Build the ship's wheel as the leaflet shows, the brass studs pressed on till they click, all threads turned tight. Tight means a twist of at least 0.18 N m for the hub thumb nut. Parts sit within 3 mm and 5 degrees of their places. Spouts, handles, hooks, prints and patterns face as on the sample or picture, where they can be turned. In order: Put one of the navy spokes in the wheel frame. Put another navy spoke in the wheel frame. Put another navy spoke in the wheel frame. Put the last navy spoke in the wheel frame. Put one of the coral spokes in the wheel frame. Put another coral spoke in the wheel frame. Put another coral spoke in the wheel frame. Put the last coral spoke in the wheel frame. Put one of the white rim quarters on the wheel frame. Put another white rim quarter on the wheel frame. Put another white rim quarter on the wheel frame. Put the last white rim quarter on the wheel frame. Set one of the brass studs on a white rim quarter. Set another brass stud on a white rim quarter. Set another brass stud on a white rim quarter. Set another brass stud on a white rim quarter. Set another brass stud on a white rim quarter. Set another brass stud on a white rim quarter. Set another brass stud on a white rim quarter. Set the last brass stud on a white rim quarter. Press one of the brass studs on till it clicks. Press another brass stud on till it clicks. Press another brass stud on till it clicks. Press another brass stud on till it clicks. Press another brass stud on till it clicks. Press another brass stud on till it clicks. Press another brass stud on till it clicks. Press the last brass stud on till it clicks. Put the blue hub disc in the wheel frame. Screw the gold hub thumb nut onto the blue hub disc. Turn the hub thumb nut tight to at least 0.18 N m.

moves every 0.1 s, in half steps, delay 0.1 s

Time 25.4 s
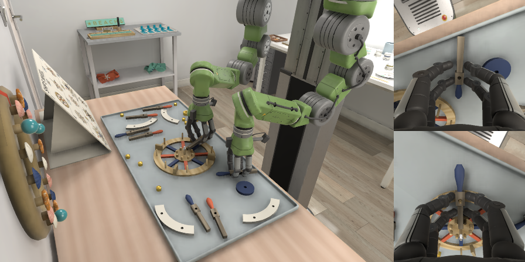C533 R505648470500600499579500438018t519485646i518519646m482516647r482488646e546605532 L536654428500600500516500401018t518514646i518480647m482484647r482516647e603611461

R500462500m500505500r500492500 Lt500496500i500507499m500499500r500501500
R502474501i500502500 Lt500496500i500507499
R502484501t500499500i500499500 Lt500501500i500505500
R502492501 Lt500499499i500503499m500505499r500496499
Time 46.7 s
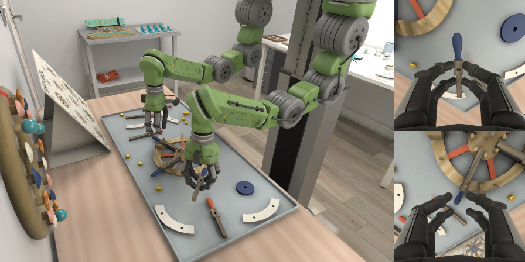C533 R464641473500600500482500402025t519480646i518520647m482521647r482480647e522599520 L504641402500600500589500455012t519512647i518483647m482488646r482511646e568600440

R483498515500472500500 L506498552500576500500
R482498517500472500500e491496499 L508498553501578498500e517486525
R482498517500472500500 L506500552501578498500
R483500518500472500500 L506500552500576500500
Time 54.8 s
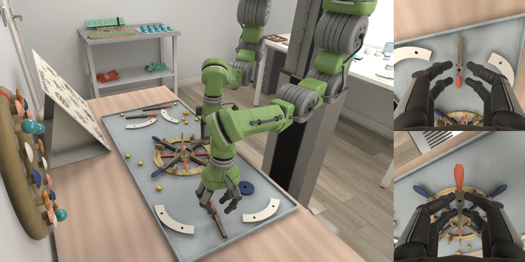C533 R513642454499600500513500401013t518487646i518515646m482512646r482490646e545603521 L516646380500600501404500471025t519521647i518479647m482480647r482520646e573592432

hold
Rt500512495r500514494
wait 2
R501498503500502500500
hold
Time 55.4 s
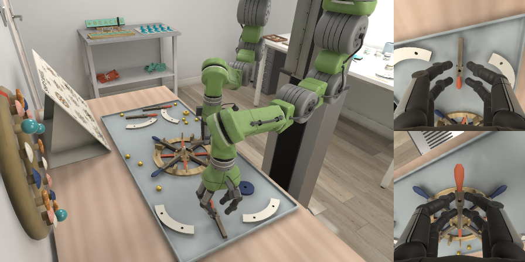C533 R513642454499600500513500401013t518487646i518515646m482512646r482489646e545603521 L516646380500600500404500471025t519521647i518479647m482480647r482520646e573592432

L501498503
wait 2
R499510502498500499500 L499510504e497494501
R496520502 L498520506
R496522502 L499528504498498499500
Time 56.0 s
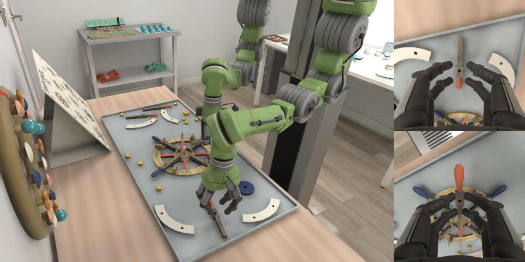C533 R513643454500600500512500401013t518487646i518515646m482512646r482489646e545605521 L516647380500600500404500471025t519521647i518479647m482480647r482520646e573592432

R499518502 L501528503
R501520503 L501526503500500500500
R501524503 L501518503
R501524503 L502510501
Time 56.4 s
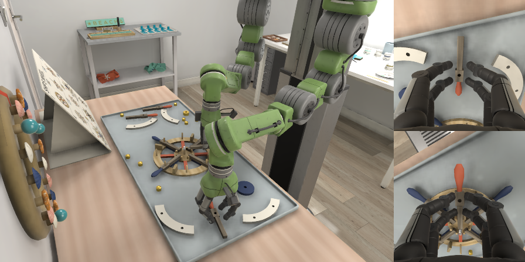C533 R513648454500600500512500401013t518487646i518515646m482512646r482489646e545608521 L516653381500600500404500471025t519521647i518479647m482480647r482520646e573594432

R501524503 L502506501
R501516503
R502508501 L501500503
hold
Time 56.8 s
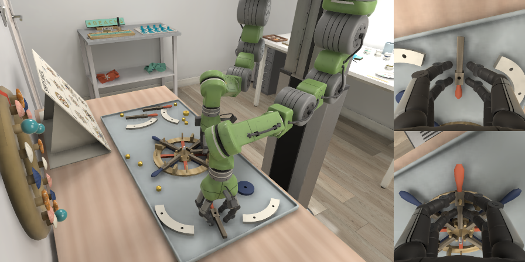C533 R513652455500600500512500401013t518487646i518515646m482512646r482489646e545610522 L516654381500600500404500471025t519521647i518479647m482480647r482520646e573594432

hold
R501500503
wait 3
R499498502t500506498i500491497m500491497r500507498 Lt500495500i500505500m500505500r500495500
R499496502t500499500i500499500m500499500r500501500
R501494503i500501500m500501500r500499500 Lt500495500i500506500m500505500
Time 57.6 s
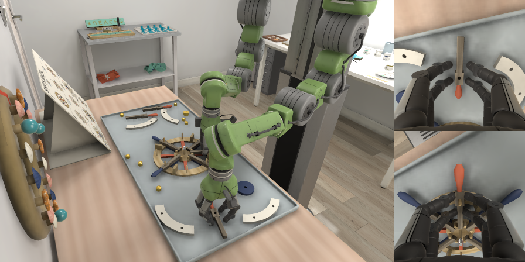C533 R513652454500600500512500401013t518486647i518516647m482512646r482489647e545610522 L516654381500600500404500471022t519518647i518480647m482481647r482518646e573594432

R501490503t500499500i500502500m500502500r500499500 Lt500495500i500506499m500505500r500495500
R502476501t500499499i500502499m500502499r500498499 Lt500495500i500507499m500502500r500498500
R500460500t500497499i500502499m500502499r500497499 L499500502t500495500i500507499m500500499r500501500
R499456502t500495500i500505500m500505500r500493500 Lt500495500i500505500r500501500
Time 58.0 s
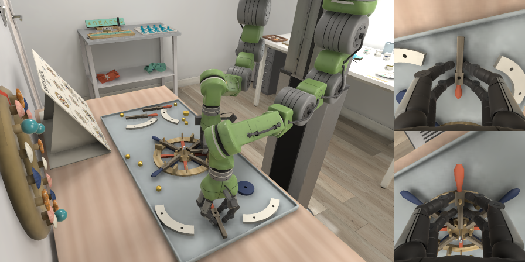C533 R513649455500600500512500401018t518484646i518518646m482515646r482487647e545608521 L516654381500600500404500471011t519512647i518485647m482483647r482515647e573594432

R501462503i500503500r500493500 Lt500498499i500502499m500505499r500496499
R501474503i500501500 Lt500495497i500509496m500511496r500489496
R502484501m500502500 Lt500490495i500515493m500517494r500484494
R501492503 Lt500489495i500517493m500518493r500483493
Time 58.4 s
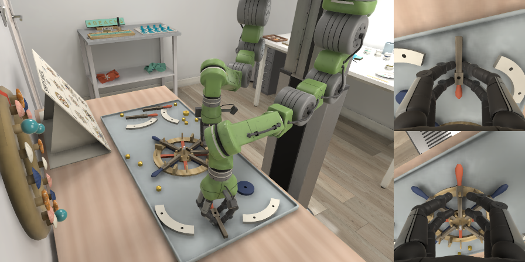C533 R513642455500600500512500401025t518480647i518521646m482519646r482480646e544604521 L515654381500600500404500471008t519511646i518487646m482485646r482515646e573594432

R501496503m500501500 Li500516493
Re500482500
Re501482503 Li500515494m500516494e498502499
hold
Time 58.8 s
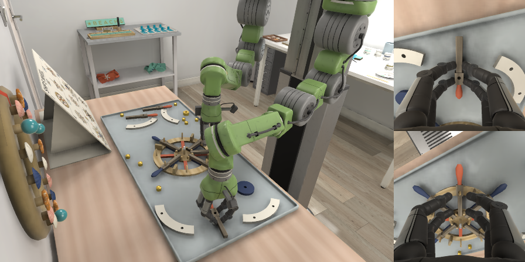C533 R513641455500600500512500401025t518480647i518521646m482520646r482480646e544602521 L515654381500600500404500471007t519511646i518488646m482486646r482514646e573595432

hold
R494500513t500502500i500498500m500498500r500502500 L501484503
R481498528500498500500t500503499i500497499m500496499r500504499 L501466503
R459498555500496500500t500507497i500491497m500491497r500509497 L496448509500496500500
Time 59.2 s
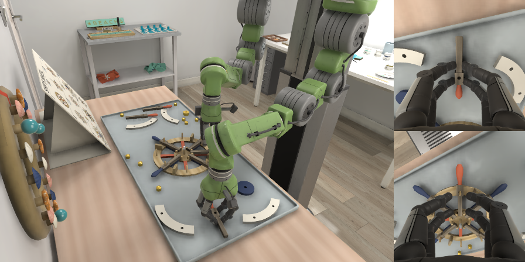C533 R512642456500600500512500401023t518481647i518520646m482519646r482480646e545602523 L515653381500600500404500471007t519511646i518488646m482485646r482514646e573594432

R440500580500492500500t500501500i500499500m500499500r500501500 L490440519500490500500
R429500597500492500500t500503499i500495499m500495499r500505499 L470450545500476500500
R426500602500492500500t500497502i500503502m500504502r500496502 L453468572500460500500
R423500602502492501500 L441484590498450499500
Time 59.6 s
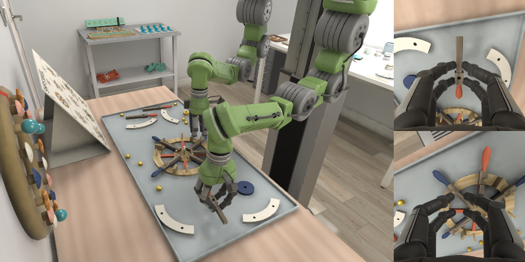C533 R499641472500600499517499401015t518484645i518515645m482514645r482486645e544601532 L511642387500600500409500459007t519511646i518488646m482485646r482514646e571591435

R421500601502492501500 L436494597500446500500
R422500600502492501500 L436500597500446500500
R424500601502492501500i500501500 L436500594502446501500
R424500601502492501500 L436498597502444501500
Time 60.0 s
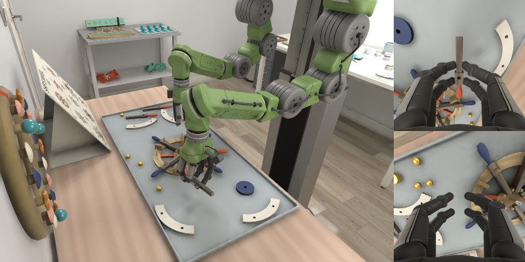C533 R483642493501600499523499403020t518482647i518518646m482518647r482482647e542600538 L498641406500600499431500428007t519511646i518488646m482485646r482514646e564593442

R424500601502492501500 L436498597502444501500
R424498601502492501500 L436498597500444500500
R424498601502492501500 L437500595500444500500
R424500601502490501500 L436498594501446503500
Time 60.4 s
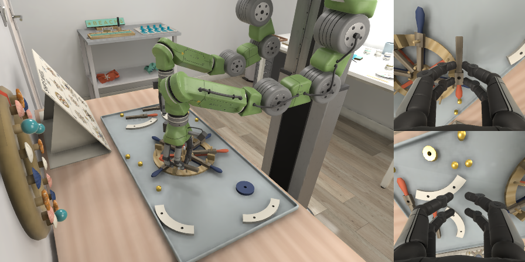C533 R467642514501600499529499404021t518482647i518518646m482518647r482482647e535598541 L484641427501600499465500406007t519511646i518488646m482485646r482514646e555594449

R426502597502492501500 L439498592501446503500
R436508587502494504500 L446498582502452501500
R447514570502494504500e461496515 L456498567502460501500
R466516545e472498510 L474498543501474503500e475488517
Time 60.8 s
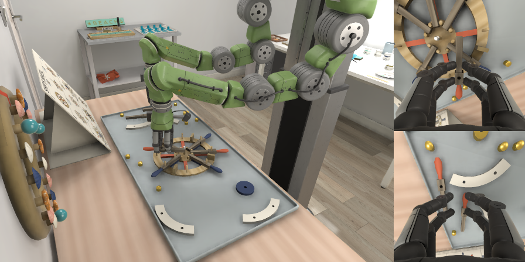C533 R452643533501600499534499406021t518482647i518518646m482518647r482482647e526597544 L471642445501600500500500400007t519511646i518488646m482485646r482514646e545592455

R483514522502498501500e484502506 L488498521501486503500
R496506507 L498498506
hold
hold
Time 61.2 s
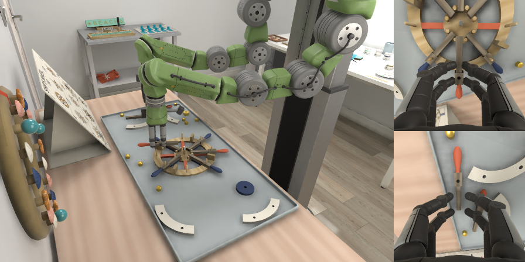C533 R448646538501600500535499406021t518482647i518518646m482518647r482482647e524597545 L468642449500600500510500400007t519511646i518488646m482485646r482514646e544592457

hold
hold
hold
R504498498
L504498498
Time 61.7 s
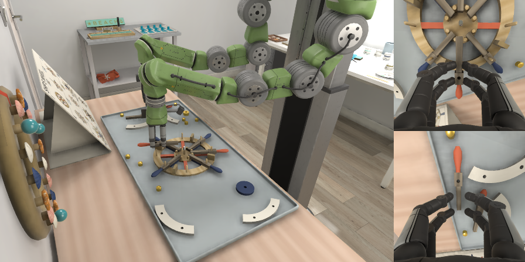C533 R448646538500600500535500406021t518482647i518518646m482518647r482482647e524597545 L468642449500600500510500400007t519511646i518488646m482486646r482514646e544592457

hold
L504498498
hold
hold
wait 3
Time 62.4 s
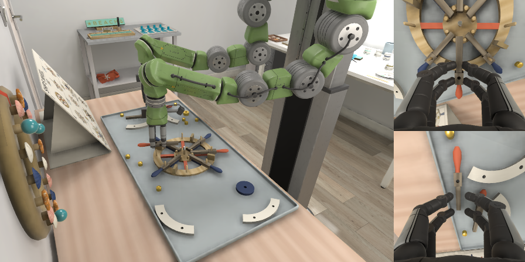C533 R449646538500600500535500406021t518482647i518518646m482518647r482482647e524597545 L468641449500600500510500400007t519511646i518488646m482486646r482514646e544592456

R506508499 L504510498
R507520500 L502520497500498500500
R506526502 L502524497
R502526501 L501518498
R503520499499502502500 L503520499
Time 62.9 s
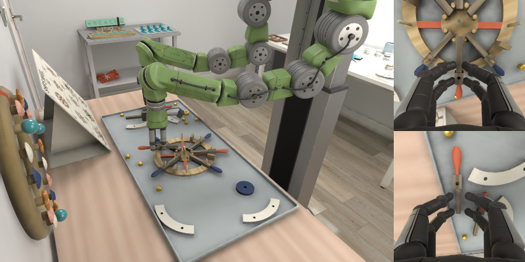C533 R449650538500600500535500406021t518482647i518518646m482518647r482482647e525600545 L468645449500600500510500401007t519511646i518488646m482486646r482514646e545594456

R503512499 L503522499
R505508496 L504524501
R506508492 L504522501
R504506493 L503516499
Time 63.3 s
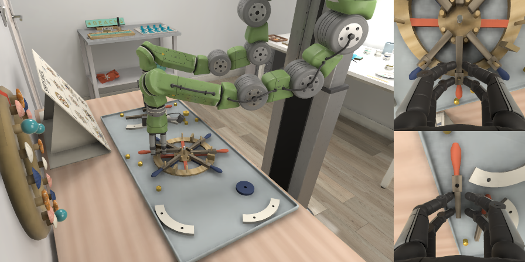C533 R449654537500600499534499406021t518482647i518518646m482518647r482482647e526601545 L468650449500600500511500401007t519511646i518488646m482486646r482514646e545596456

L503510499
hold
hold
hold
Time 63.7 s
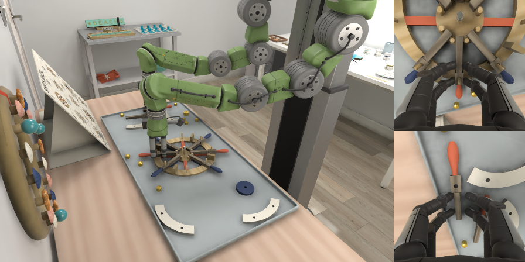C533 R449654537500600499534500406021t518482647i518518646m482518647r482482647e526601545 L468652449500600500510500401007t519511646i518488646m482486646r482514646e545596456

hold
Rt500505500i500496500m500495500r500504500 L504498498t500493497i500509496m500509497r500489496
Rt500506500r500505500 L503496499t500499500i500502500m500502500r500498500
Rt500506500i500495500m500495500r500505500 L503494499t500501500i500499500m500499500r500501500
Rt500506500i500495500m500495500r500505500 L503490499t500502500i500499500m500499500r500501500
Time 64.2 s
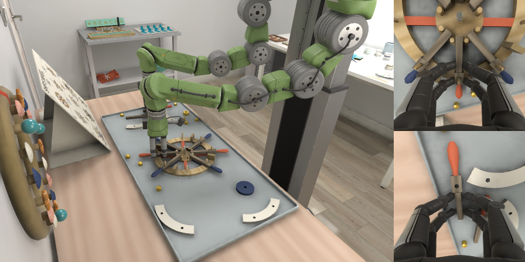C533 R449654537500600499534500406013t518486647i518515646m482514647r482485647e526601545 L468652449500600500510500401009t519511647i518487647m482484647r482515647e545596456

Rt500506500i500495500m500495500r500505500 L503474499t500502499i500498499m500498499r500502499
Rt500502500i500499500m500499500r500501500 L501460498t500502500i500498500m500498500r500502500
Rt500505497i500493497m500493497r500507497 L503456499t500507500i500494500m500494500r500506500
Rt500510495i500486494m500486494r500513494 L503460499m500496500r500504500
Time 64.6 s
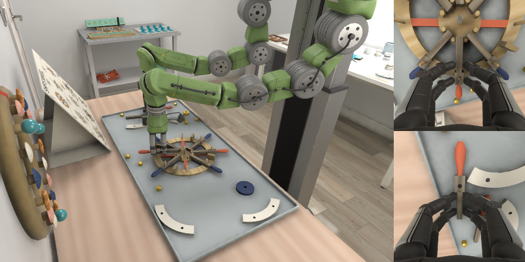C533 R449654537500600499535500406009t518489648i518514647m482513648r482487647e526601545 L468646449500600500511500401013t519514646i518485646m482482647r482517646e545594456

Rt500512494i500482492m500482492r500517492 L503472499m500498500r500502500
Rm500483492 L503482499t500502500
L503492499
hold
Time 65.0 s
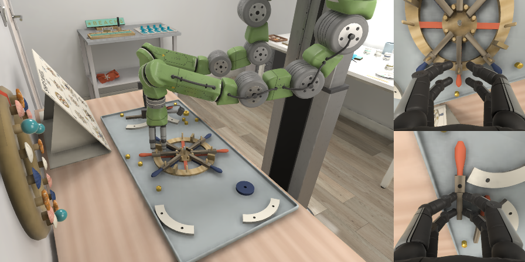C533 R449654537500600499534500406007t518490647i518513646m482511647r482488646e526601545 L468641449500600500510500401024t519520646i518480646m482479647r482520647e544592456

hold
R503484499 L514498493500496500500
R504466498 L531498482500492500500
R507448493500496500500 L561498461500482500500
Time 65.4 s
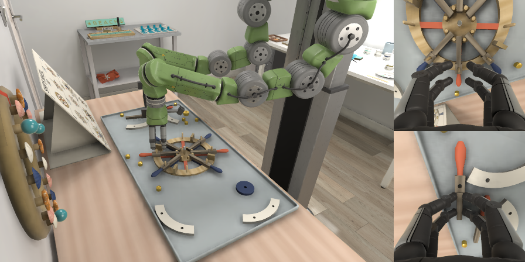C533 R449653537500600499534500406007t518490647i518513646m482511647r482488646e526600545 L470641448500600500512500401024t519520646i518480646m482479647r482520647e547593456

R513440480500490500500 L588498446500474500500
R528450454500474500500 L607500436500470500500
R545468429502460501500 L612500432501468498500
R553484413502450501500 L610500431501468498500
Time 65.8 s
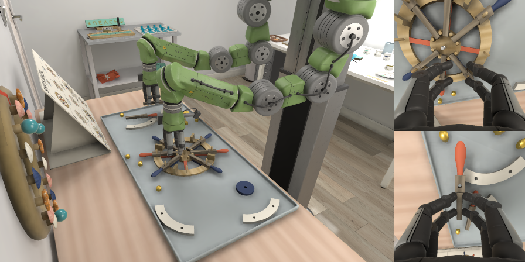C533 R453642530500600499546500411007t518490647i518512646m482511646r482488646e529596543 L488641437499600500530500405025t519520646i518480646m482479647r482520647e563601452

R555494405501446498500 L609500433499468497500
R555500402499446497500e520510477 L609500433499468497500
R555500402498446499500e517514478 L609500433499466497500
R557498403498446499500e517508478 L609500433499466497500
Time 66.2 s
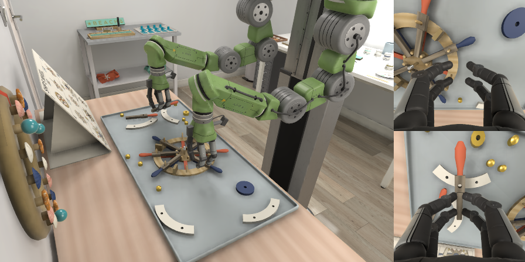C533 R464641510500600500576500435007t518490647i518512646m482511646r482488646e534597538 L510641423499600500551501414025t519520646i518480646m482479647r482520647e580604451

R557498403500444500500 L610498431499468497500
R557500403498444499500 L612500432499468497500
R557500403498446499500 L611500434499468497500
R555498405498446499500 L609500433498466499500
